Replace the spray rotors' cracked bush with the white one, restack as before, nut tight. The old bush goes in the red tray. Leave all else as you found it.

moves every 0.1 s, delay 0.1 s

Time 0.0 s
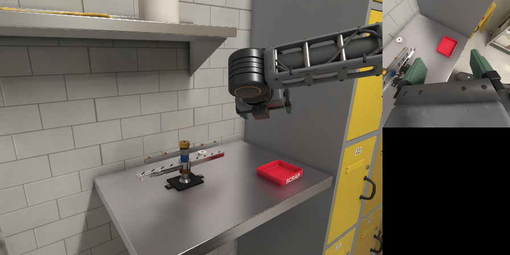C518 R548540399544550575590477462094e602506328

hold
B505500500
B518500500
B534500500
B544500500
B544500500
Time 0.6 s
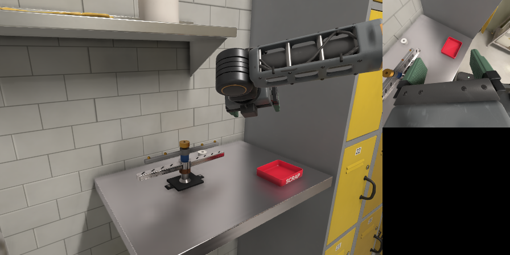C518 R540540406544550575590477462094e596506332

B535500500
B520500500
hold
hold
hold
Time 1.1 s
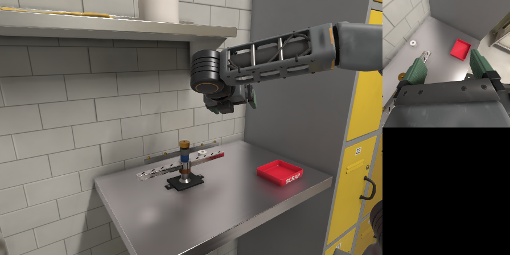C518 R531540414544550575590477462094e584506343

hold
hold
R499500500500501501460
R495503502501503505460
R491506505503507512460
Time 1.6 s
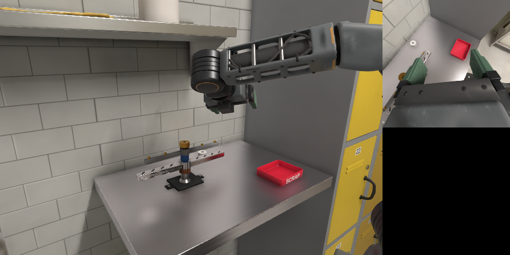C518 R530540414544551574590480460094e584506343

R489508506506513521500
R489508505508519529500
R489508504509523533464
R489508504509525534500
R489508504508527534500
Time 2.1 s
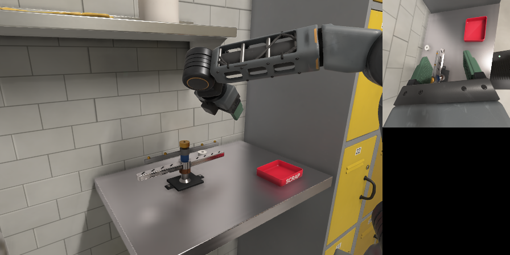C518 R524545417540563567566531432058e579507346

R489507504507529534500
R489507504507530533500
R489508504507532531500
R490508504506533530500
R489508504505534529500
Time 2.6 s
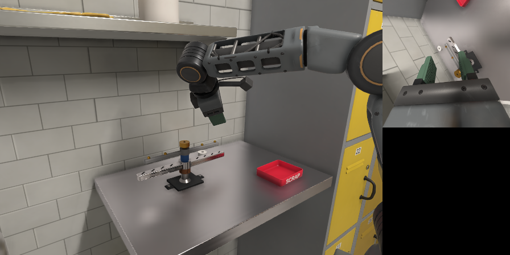C518 R518549419533577555491560421050e574509350

R489507504505535529500
R489507504504536527500
R490507504503537526500
R489507504502538524500
R489507504502538523500
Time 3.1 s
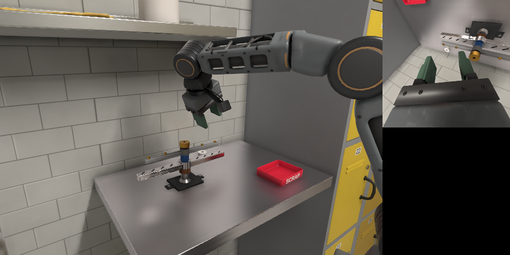C518 R513552421525587542424545453050e571511354

R489507504501539522500
R489507504500540521500
R489507504499541519500
R489507503498542517500
R489507503498542516500
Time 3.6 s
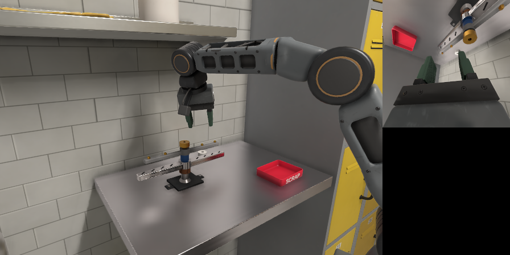C518 R506556423515596525405507531050e565516361

R489507504497542515500
R490506504496543514500
R489506503495543512500
R489506503494543510500
R489507504494540508500
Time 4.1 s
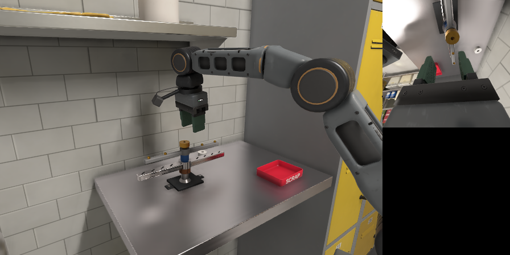C518 R500560425505600508458495591050e561521367

R489507504494535506500
R489506504495526504500
R490506504497517503500
R494504503499508501500
hold
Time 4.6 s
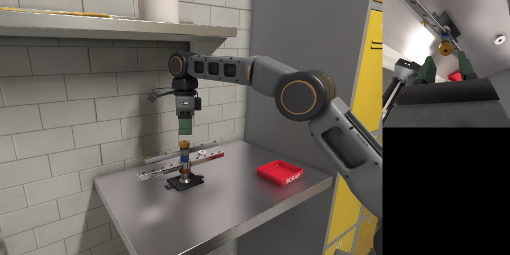C518 R495563427500600500499500600050e557525372

R500500500500500500500
hold
hold
R500502500500503500500
R499505499500506500500
R499508499500508500500
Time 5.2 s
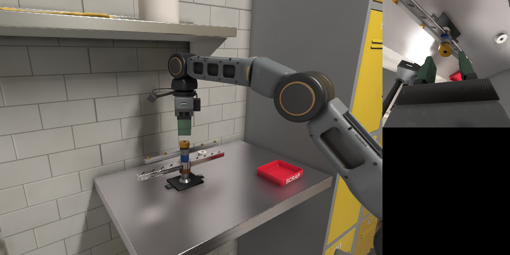C518 R494564427500600500505500600050e557526372

R499509499500509500500
R499509500500510500500
R499508500500510500500
R499508500500510500500
R499507499500510500500
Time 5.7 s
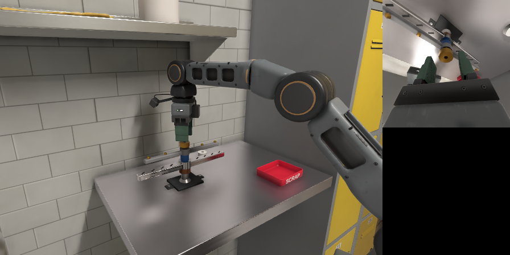C518 R494569427500600500523500597050e557526372

R499506499500510500500
R500505500500509500500
R500505500500510500500
R500505500500510500500
R500505500500510501500
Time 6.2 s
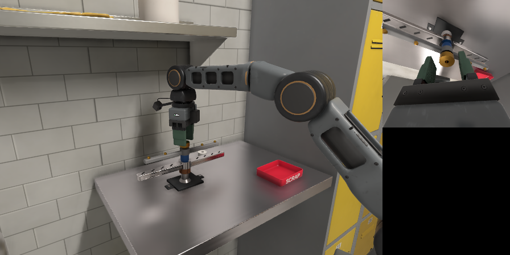C518 R494572426500600500539500592050e557526372

R500505501500509501500
R501504500500508500500
R500504500500507500500
hold
hold
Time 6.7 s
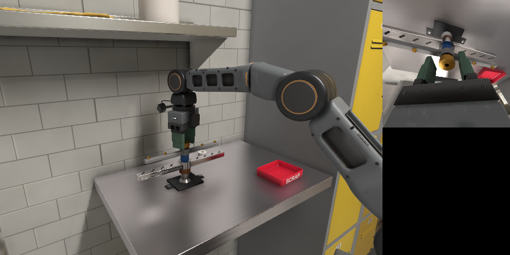C518 R494574426500600500553500585050e557525371

hold
R501501500500500499460
R502502500500500499460
R501502500500500500460
hold
R500500500500500500460
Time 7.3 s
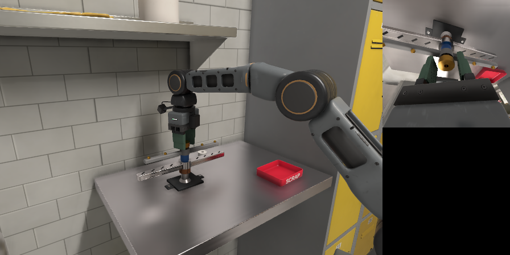C518 R494575426500600500553500585035e557525371

hold
hold
R500500500500497500500
R500500500500484500500
R500500500500468500500
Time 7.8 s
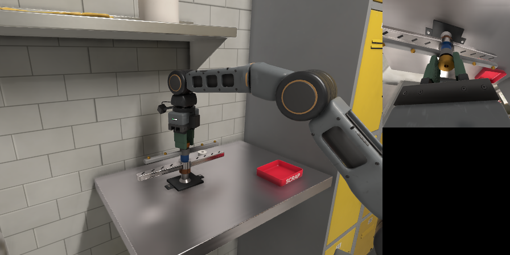C518 R494575426500600500545500589030e557525371

R500500500500455500500
R500500500500447500500
R500500500500445500500
R500500500500445500500
R500500500500445500500
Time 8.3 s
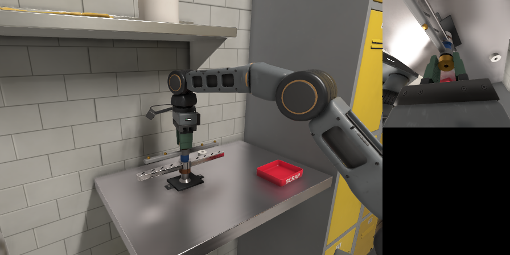C518 R494575426500600500454500589030e557525371

R500500500500444500500
R500500500500444500500
R500500500500445500500
R500500500500445500500
R500500500500445500500
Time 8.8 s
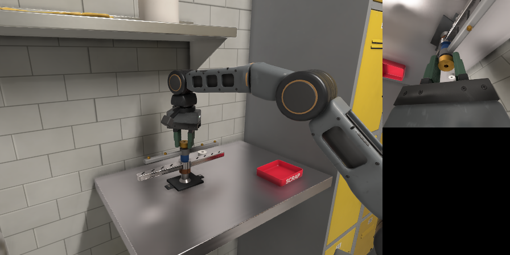C518 R494574426500600500401500516030e557525371

R500500500500445500500
R500500500500445500500
R500500500500445500500
R500500500500445500500
R500500500500445500500
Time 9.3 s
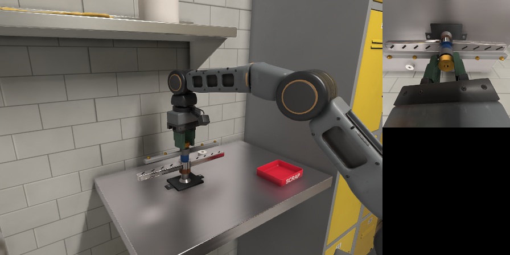C518 R494574426500600500445500417030e557525371

R500500500500445500500
R499500500500445500500
R499500500500444500500
R499500500500445501500
R500500500500445501500
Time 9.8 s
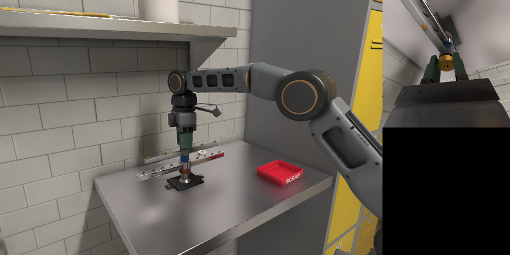C518 R494574426500600500543500410030e557525371

R500500500500445500500
R500500500501445500500
R500500500501445500500
R500500500500444500500
R500500500500444500500
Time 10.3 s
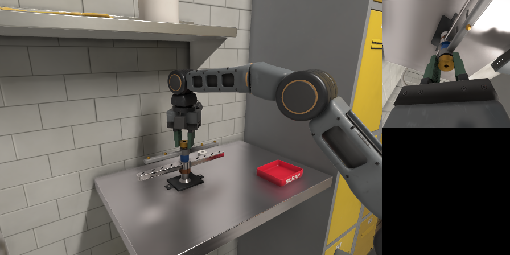C518 R494574427500600500600500492030e557525371

R500500500500446500500
R500500500500453500500
R500500500500462500500
R500500500500478500500
R500500500500492500500
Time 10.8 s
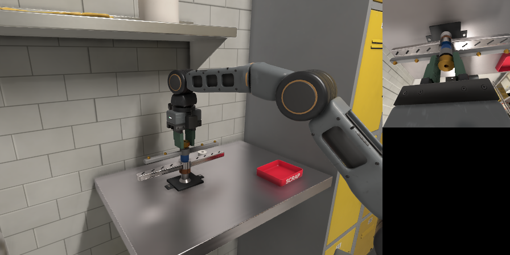C518 R494574427500600500579500562030e557525371

hold
hold
R500500500500500500511
hold
hold
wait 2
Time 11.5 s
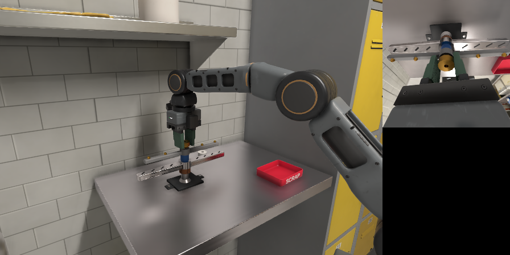C518 R494574427500600500577500564035e557525371

hold
R500500500500503500500
R500500500500516500500
R500500500500531500500
R500500500500543500500
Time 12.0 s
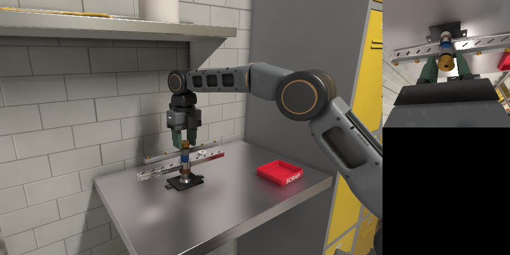C518 R494574427500600500590500544041e557525371

R500500500500551500500
R500500500500554500500
R500500500500555500500
R500500500500555500500
R500500500500555500500
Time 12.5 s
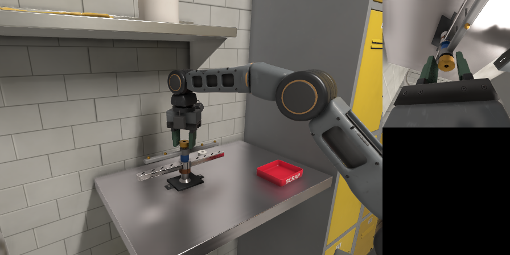C518 R494574427500600500590500457041e557525371

R500500500500555500500
R500500500500555500500
R500500500500555501500
R500499500500555501500
R500499500500556500500
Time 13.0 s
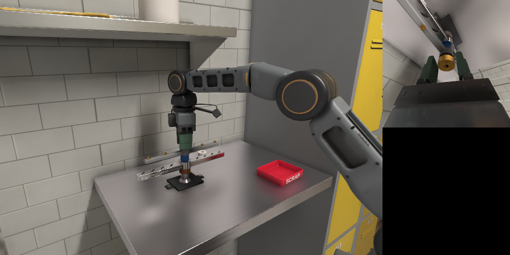C518 R494574426500600500509500400041e557525371

R500500500499555500500
R500501500499555500500
R501500500500555500500
R500500500500555500500
R500500500500555500500
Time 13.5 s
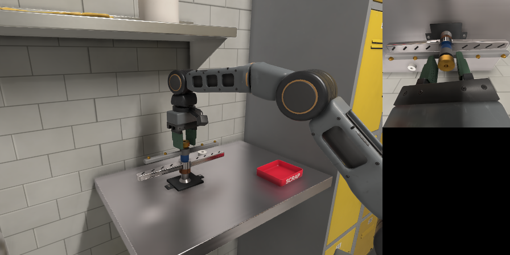C518 R494574426500600500413500451041e557525371

R500500500500555500500
R500500500500555500500
R500499500500555501500
R500500500500555501500
R500500500500555500500
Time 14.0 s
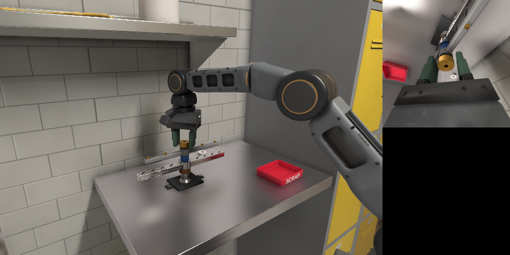C518 R494574426500600500413500550041e558525371

R500500500499555500500
R500500500499555500500
R500500500500555500500
R500500500500555500500
R500500500500554500500
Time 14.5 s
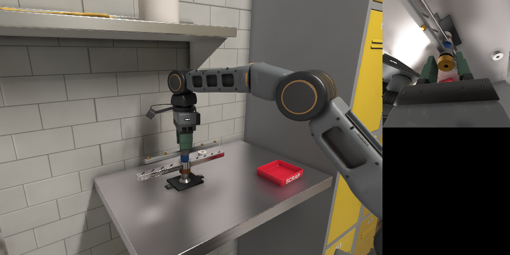C518 R494574426500600500498500600041e557525371

R500500500500548500500
R500500500500538500500
R500500500500522500500
hold
R500500500500501500500
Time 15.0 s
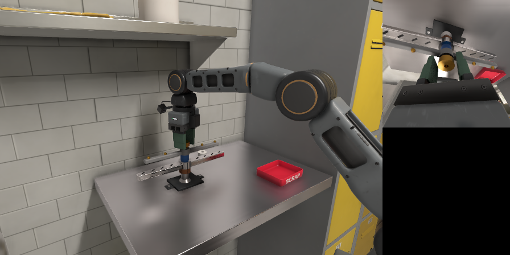C518 R494574427500600500553500585041e557525371

hold
R500499500500500500460
R500500500
hold
hold
hold
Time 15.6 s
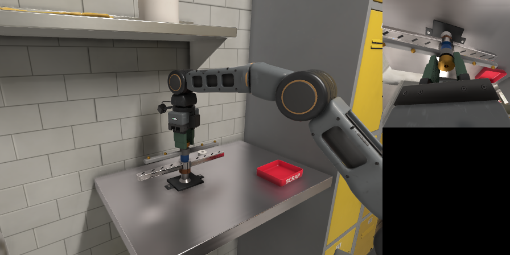C518 R494574426500600500553500585032e557525371

hold
R500500500500497500500
R500500500500484500500
R500499500500469500500
R500499500500457500500
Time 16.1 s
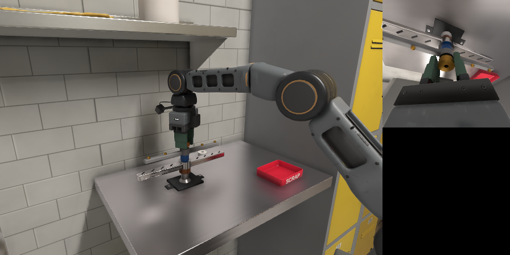C518 R494574426500600500531500595032e557525371

R500499500501449500500
R500499500501446500500
R500499500500445500500
R500499500500444500500
R500499500500445500500
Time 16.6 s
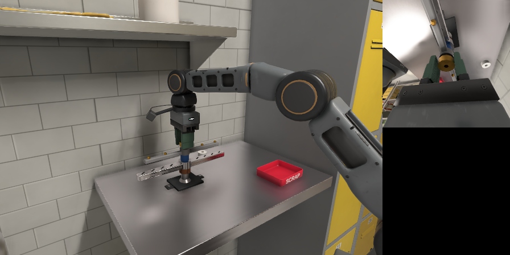C518 R494574426500600500437501577032e557525371

R500499500500445500500
R500499500500445500500
R500499500500445500500
R500499500500444501500
R500499500500445501500
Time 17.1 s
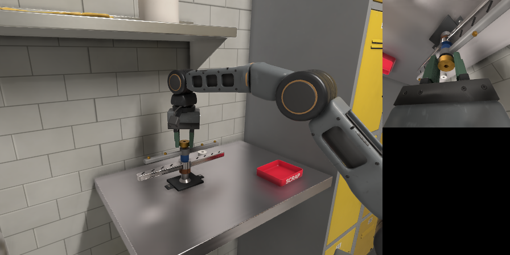C518 R494574426500600500400500495032e557525371

R500499500500445500500
R500499500500445500500
R500499500500445501500
R500499500500444500500
R500499500500445500500
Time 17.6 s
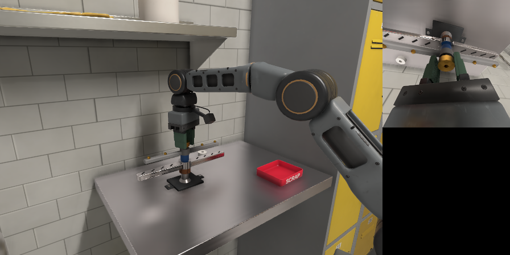C518 R494574426500600500453500412032e557525371

R500499500500445500500
R500499500500445500500
R500499500500445500500
R500499500500444500500
R500499500500444500500
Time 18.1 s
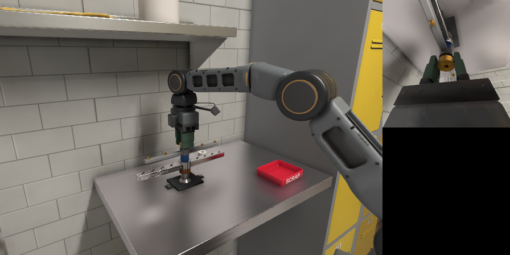C518 R494574426500600500561500421032e557525371

R500499499500445500500
R500499499500445500500
R500499499500445500500
R500499499500445500500
R500499499500446500500
